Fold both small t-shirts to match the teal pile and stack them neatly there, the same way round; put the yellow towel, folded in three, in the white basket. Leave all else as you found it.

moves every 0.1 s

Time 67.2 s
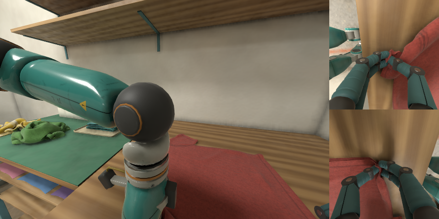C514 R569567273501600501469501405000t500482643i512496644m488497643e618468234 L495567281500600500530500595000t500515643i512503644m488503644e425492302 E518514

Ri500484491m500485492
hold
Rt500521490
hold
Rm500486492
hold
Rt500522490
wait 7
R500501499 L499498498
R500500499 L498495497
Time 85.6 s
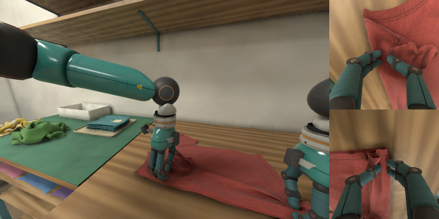C514 R571565292500600500469500405012t500485645i512514647m488513646e612467242 L501565317500600500558500581012t500515645i512486647m488486646e430487304 E518514

R500509500 L500508500
R500505501 L500504500
Rt500500501
hold
R500502499
Rt500497501i500502500m500502500 Lt500502500i500498500m500498501
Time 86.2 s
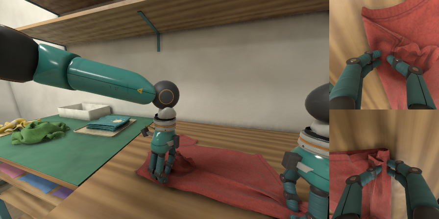C514 R571566292500600500469500405010t500486645i512514647m488513646e611468243 L501566317500600500558500581012t500515645i512486647m488486646e430488304 E518514

R500502500t500486501i500510500m500511500 L500501501t500512500i500488500m500488501
R500502501t500475500i500518500m500519500 L501501502t500523499i500477499m500477500
R501502503t500463499i500525500m500525500 L502501503t500533498i500465498m500465498
R502502503t500456497i500528500m500527500 L502501503t500541496i500458496m500462497
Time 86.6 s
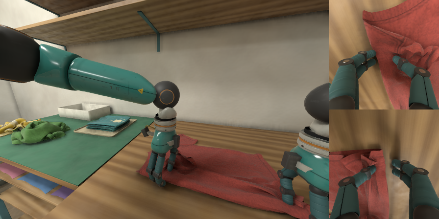C514 R571566293500600500469500405045t500468645i512529647m488529647e611468243 L502567318500600500558500581049t500534645i512468646m488467647e431489304 E518514

R502502503t500462495e497498503 L502500503t500544493i500468498m500472499
R502501503t500474495 L502499503t500544490i500481501m500478501
R501500504 L502499503t500537490i500486503m500481501
R501500503t500503502m500502500 L502500503t500506503i500492503
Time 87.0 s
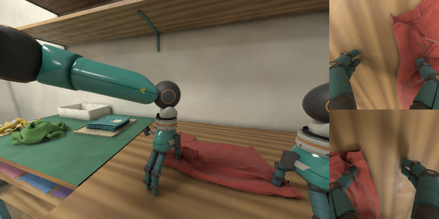C514 R572567294500600500469500405101t500430640i512549647m488548647e610468244 L503567319500600500558500581126t500586637i512434646m488434646e431489304 E518514

R501500503t500516505 L502500503t500490508i500492501
R501500503t500519505 L502500502t500484509
R501500503t500515503 L502500502i500498500
R501501502t500511502 L502500502t500496502
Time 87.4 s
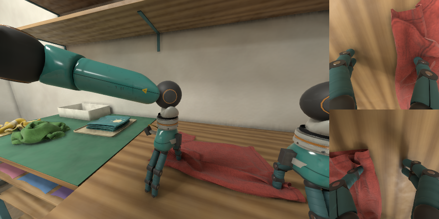C514 R572566295500600500469500405087t500445645i512549647m488549647e610468244 L503567320500600500558500581126t500576644i512427647m488427646e432489304 E518514

R501501502t500508501 L502500502t500497502
R501501502t500507501 L502500503
R501502502t500506500 L502501503t500498501
R501502502 L502501502
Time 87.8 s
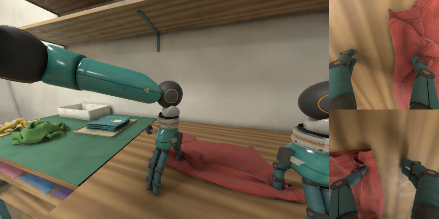C514 R573566297500600501469501405081t500451646i512549647m488549647e610468245 L504567321500600500558500581126t500574646i512427647m488427646e433489304 E518514

R501502502t500503500 L502501502
R501502502 L502500503
R501502502t500501500 L502500503
R501502503t500499500 L502501503t500501500
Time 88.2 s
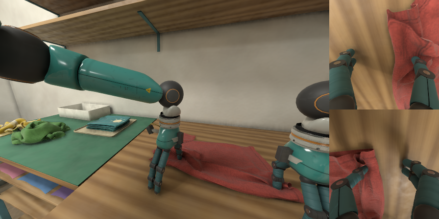C514 R573566298500600501469501405077t500455646i512549647m488549647e609469245 L505566322500600500558499581126t500573646i512427647m488427646e434489304 E518514

R501502503t500497500 L502501503
R501502503t500496500 L502500503
R501502503t500495500 L502500503
R501502503t500495500 L502501503t500501499
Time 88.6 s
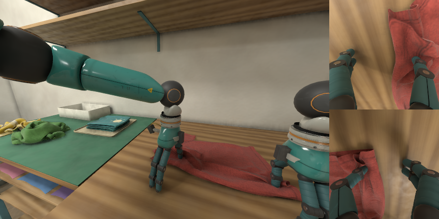C514 R573566299500600501469501405079t500453645i512549647m488549647e609469246 L506566323500600500558500581126t500574646i512427647m488427646e435489304 E518514

R501502503t500495500 L502501503
L502501503
R501501501t500496500 L502500503
L502500503
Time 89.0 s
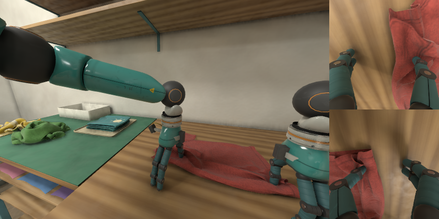C514 R574566299500600501469501405082t500449645i512549647m488549647e609469246 L507566324500600500558500581126t500574645i512427647m488427646e436489304 E518514

L502500503
L502501503
Rt500499501 L502501503
Rt500500501
